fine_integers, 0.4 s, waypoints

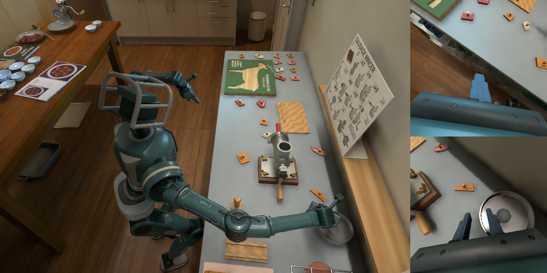R 612 -520 96, 53 30 -79, 49 -87 0, 34. L 389 291 180, 49 -7 -87, -13 -99 0, 0. Base. Camera 3 -812 1118, 24 64 -73, 91 -40 -5
61250,-52013,9609,-27341,-7173,-9246,3401,38909,29062,18001,29939,-1984,7993,0,0,0,0

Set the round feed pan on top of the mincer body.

61039,-51868,4464,-27284,-7309,-9248,3401,38888,29051,17971,29933,-1966,7978,20,15,24,-5
